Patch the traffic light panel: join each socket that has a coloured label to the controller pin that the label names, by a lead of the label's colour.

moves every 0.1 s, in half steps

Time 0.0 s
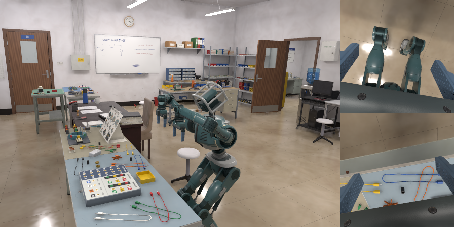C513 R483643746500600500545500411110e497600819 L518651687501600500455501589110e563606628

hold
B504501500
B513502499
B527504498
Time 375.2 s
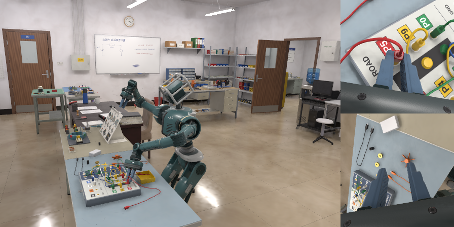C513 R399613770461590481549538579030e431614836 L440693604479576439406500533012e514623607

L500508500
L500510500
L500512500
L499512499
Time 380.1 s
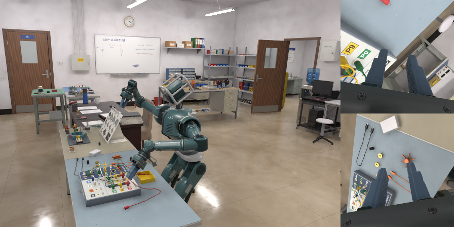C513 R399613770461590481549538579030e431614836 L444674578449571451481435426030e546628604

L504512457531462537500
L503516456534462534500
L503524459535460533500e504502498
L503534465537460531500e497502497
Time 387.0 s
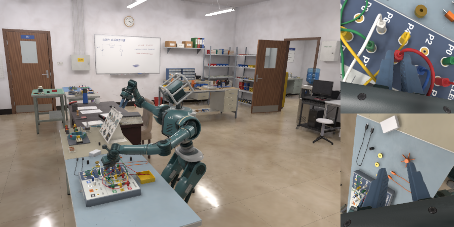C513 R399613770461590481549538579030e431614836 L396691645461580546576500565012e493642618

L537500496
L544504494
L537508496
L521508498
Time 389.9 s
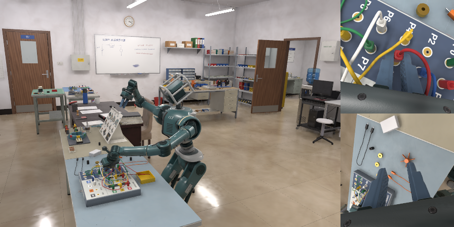C513 R399613770461590481549538579030e431614836 L395694646460579547576501565012e492644619

hold
L500506500
L500496500
L500492500
L501492499
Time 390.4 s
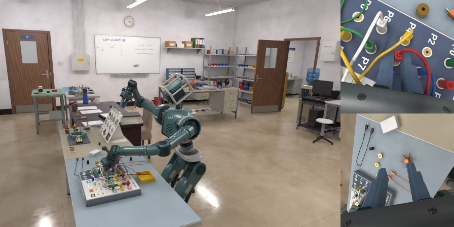C513 R399614770461590481549538579030e431614836 L395693646461580546576500565012e492643619

L503498497
L501502499
L500506500
L500508500
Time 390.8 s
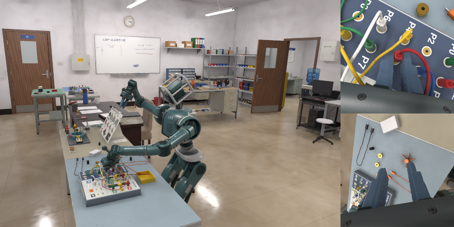C513 R399613770461590481549538579030e431614836 L396693645461580546576500565012e492643619

L500512500
L500514500
hold
hold
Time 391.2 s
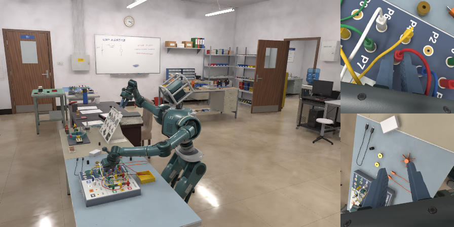C513 R399613770461590481549538579030e431614836 L396695645460579546576500565012e492644619

hold
L500514500
L500520500
L501522501
L501524501
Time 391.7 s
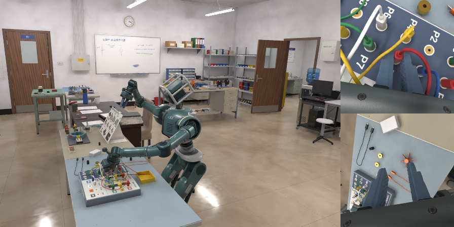C513 R399613770461590481549538579030e431614836 L396696645460579546576501565012e492644619

L501528501
L503532503
L503532503
hold
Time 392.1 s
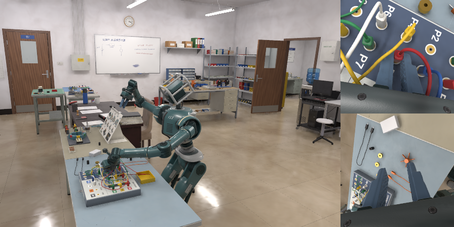C513 R399613770461590481549538579030e431614836 L396697645459578547576501565012e493645619

hold
L501516501
L499508501
L499502501
L499496501
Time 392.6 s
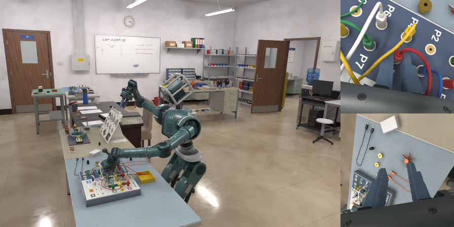C513 R399614770461590481549538579030e431614836 L396697645460579547576500565012e492645619

hold
hold
hold
L500496500499500499510
L500496500499500499509
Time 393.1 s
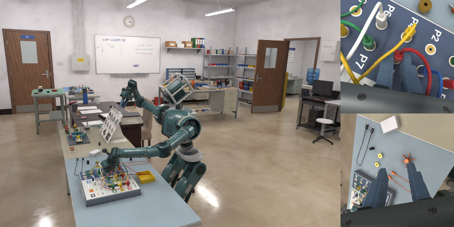C513 R399613770461590481549538579030e431614836 L396697646461579547576500565015e492645619

hold
hold
L504494496
L511478488
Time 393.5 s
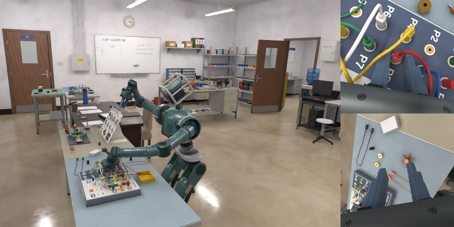C513 R399613770461590481549538579030e431614836 L396696646461580546576500565021e492644619

L516454480
L519430477
L518412478
L515404484
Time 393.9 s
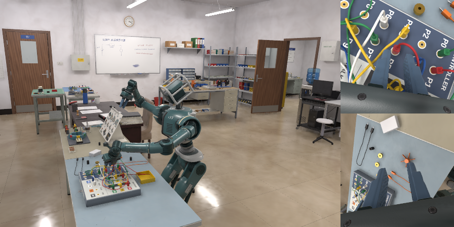C513 R399613770461590481549538579030e431614836 L399685641461580546576500565021e496638615

L510408490
L507418493
L505434494
L504454496
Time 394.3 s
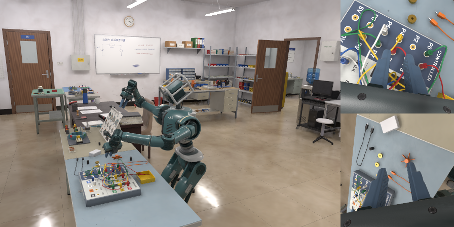C513 R399613770461590481549538579030e431614836 L401665639461580546576500565021e497630614

L501476499
L500492500
hold
hold
L500500500 B500501503
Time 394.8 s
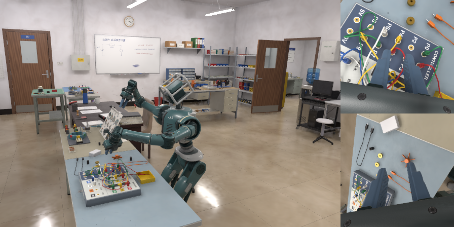C513 R399613770461590481549538579030e431614836 L402662639461580546576500565021e497629614

B501503513
B502507528
B502511542
B502514554
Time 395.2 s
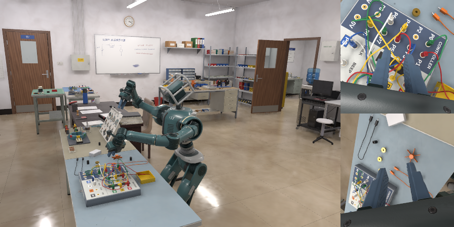C513 R397614758462590478543538582030e424614826 L410662627458580543571500570021e507629610

B502516563
B503517570
B503518573
B503518574
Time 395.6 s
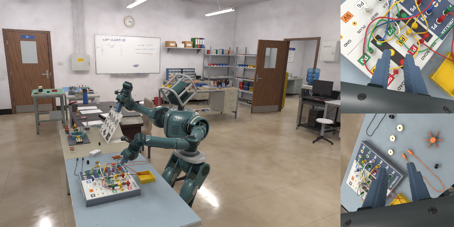C513 R398614726467590471526538589030e411614797 L437662600450580534555500583021e536629602

B503518571
B503516565
B502514556
B502511544
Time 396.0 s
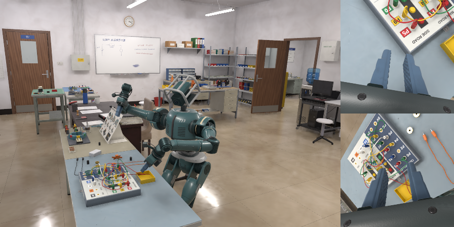C513 R405614694474590466508538592030e404614767 L468662579444580523538500592021e564629601

B501508531
B501504517
B501502509
B503502513
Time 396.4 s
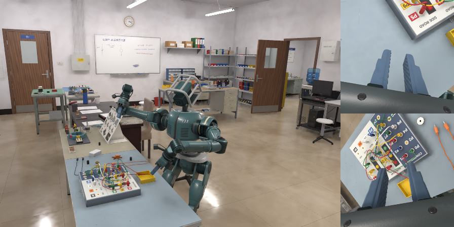C513 R409613685476590464502538593030e403614757 L479661574443580520532500595021e574629601

B505505527
B507508542
B509511555
B511513565
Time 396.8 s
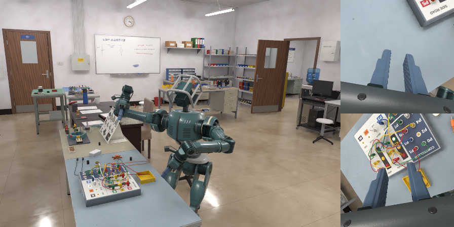C513 R415613667480590461491538592030e400614739 L497662565441580513521500598021e588629603

B512514571
B513514574
B512514573
B512514570
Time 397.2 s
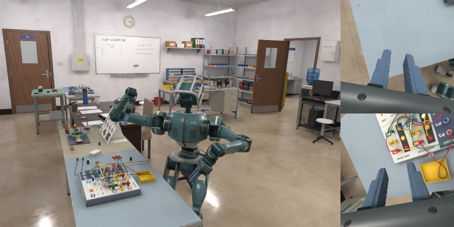C513 R432614635489590458472538588030e402614702 L534662553440580500500500600021e615629610

B511513563
B509511554
B507508542
B505505528
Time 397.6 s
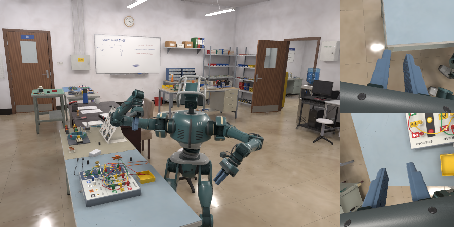C513 R449613614496590457458538582030e409614675 L564662550440580490483500599021e634629619

B502502513
hold
hold
hold
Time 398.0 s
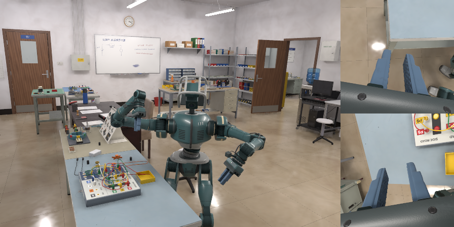C513 R451613612497590457456538581030e410614672 L567661550441580489481500598021e636629621

hold
hold
hold
R485508513 L519498509497500503509
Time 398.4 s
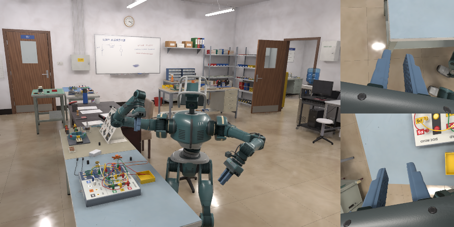C513 R451614612497590456456538581030e410614672 L568661550441580489481500598021e636629621

R468520528501504496500 L540498518493500505500
R447532549503508491500 L565494530481498512500
R432542562504512487500 L579492538470496518500
R423546571505516483500 L589494542460492517500
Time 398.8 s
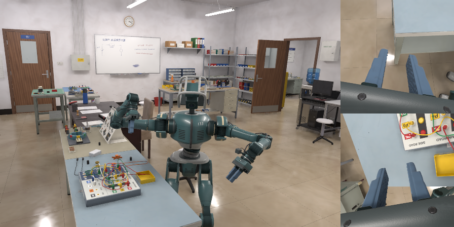C513 R439621623501591458464539585030e406621687 L582660557434571474478515596030e651632633

R421546574506520481500 L588492541454490512500
R419548572509526481500 L586492542450492500500
R419548572512530481500 L585492541451492485500
R421548571512532481500 L581494539459494468500
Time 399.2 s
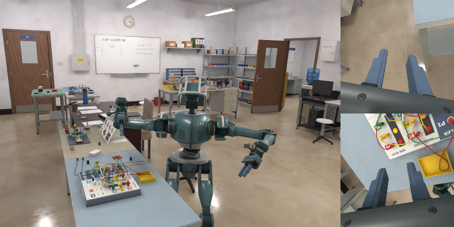C513 R422631638507593464487537592030e406629711 L600659566440559447474549584030e668633658

R421546571513534483500e524512585 L575494537467496456500
R421546571516538485500e529490587 L576494535475502447500
R422546569518540489500 L579494535480506446500
R423544568519542491500e538454574 L586494539479506456500
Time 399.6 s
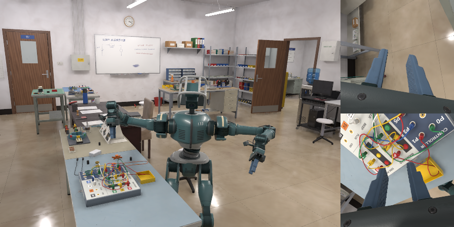C513 R405642653508596473517525595030e412629729 L617658574462567436498569572030e673629673

R423544568521544495500e541430565 L594494543473502470500
R425542569523544499500e534436545 L594494546468494490500
R426542565526542502500e519460521 L588496541468484505500
R425544564526542505500e510474507 L579494535468474511500e490482605
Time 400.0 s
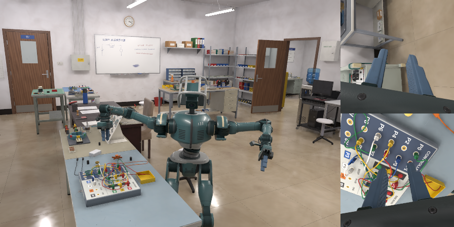C513 R388651668502599489547509588030e419617739 L636656583472552419498584555030e674624696

R425546564527542509500e504480501 L575494534472468510500e483490588
R426544568530540512500e500482494 L566494534478468506500
R426542568532540513500e495482487 L562494530483472503500
R426544565532536516500e491484481 L559494528490478502500
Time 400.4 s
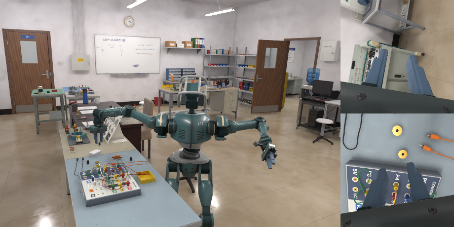C513 R372660682494599511571497570030e419613738 L650655590489538408484591539030e670624712

R426544565533534517500e488488475 L558496526494486500500
R425546564533532520500 L543498521
R425546564535530521500 L527498512499498499500
R425548566535526521500
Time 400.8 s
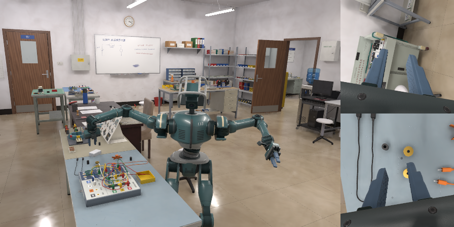C513 R356670697486591538586493550030e416611731 L658654594493536407483591536030e668621719

R425550566533524520500
R423552565532520519500
R425556564532518519500
R429562562529516519500
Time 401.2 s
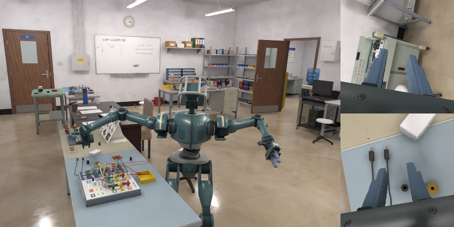C513 R340681711481577561594495535030e410615720 L658654594493536407483591536030e668621719

R437566556526512516500
R451574547523508513500
R466578537517506511500
R480572525510504507500
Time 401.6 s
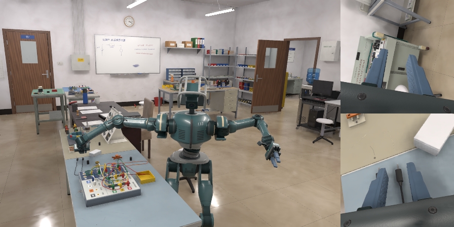C513 R330696721479565573596499528030e406626705 L658654594493536407483591536030e668621719

R489560515504502504500 L503500500
R495542506
R499526501
hold
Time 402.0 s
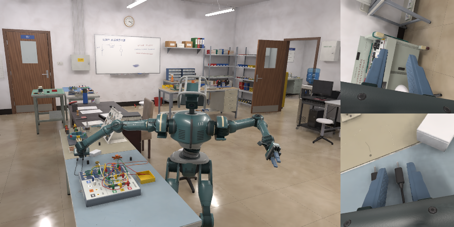C513 R329703723479564574596500527030e405633699 L658654594493536407483591536030e668621719

hold
hold
R499508501
R499516504
R499518504
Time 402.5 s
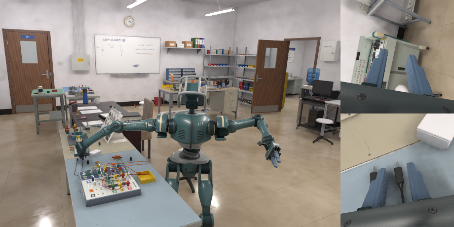C513 R329705723479564574596500528030e405634698 L658654594493536407483591536030e668621719

R497516503500502500500
R497516503
R499520501
R501518501
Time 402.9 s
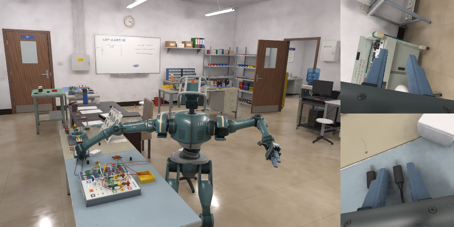C513 R328708724479564574596500527030e405639695 L658654594493536407483591536030e668621719

R500516500
hold
hold
hold
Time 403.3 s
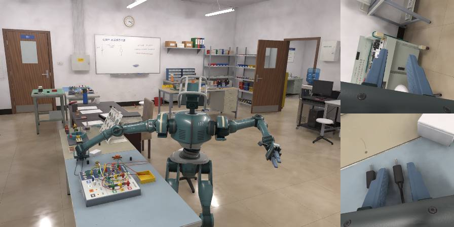C513 R328708724479564574596501526030e406640694 L659655594493536407482591537030e668621719

R501510499
R501506499499500499470
hold
R501504501
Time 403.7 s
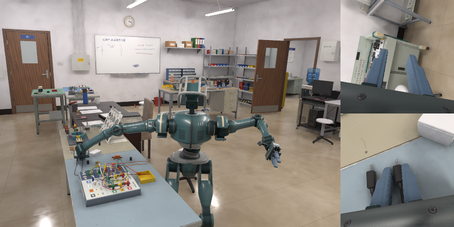C513 R328708724479564574596500526013e406639694 L659654594493536407483591537030e668621719

hold
hold
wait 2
R500492500
R501474499499500499500
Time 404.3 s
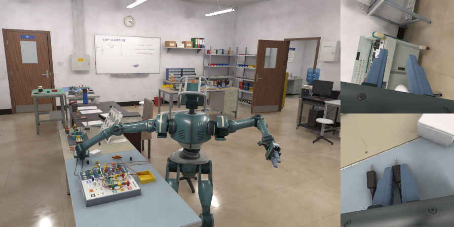C513 R328707724480564574596500527012e405639695 L658654594493536407483591536030e668621719

R499440499489498500500
R496412496477496501500
R490396493465492500500e515420596
R487392488456490503500e522436597
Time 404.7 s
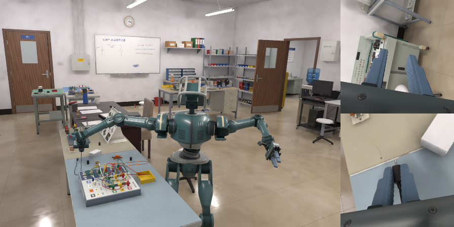C513 R327689722477577559595505530012e406623709 L658654594493536407483591536030e668621719

R487392491452490505500
R490392493449490505500
R491394495447488508500
R494398495445488512500
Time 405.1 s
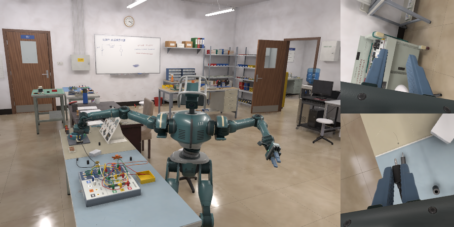C513 R325669721471591529593519532012e413614727 L658654594493536407483591536030e668621719

R497400497444490513500
R499402499444490513500
R497402500443492515500
R497404500441494519500e517516535
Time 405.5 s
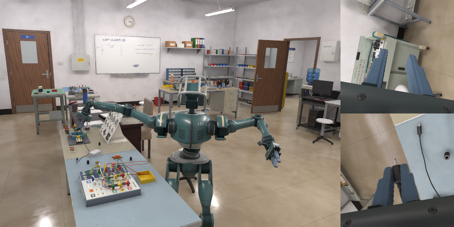C513 R325645721460590483587543524012e419612737 L658654594493536407483591536030e668621719

R500408500443496521500
R500408500443496521500
R499406501441500522500
R499408499441502522500
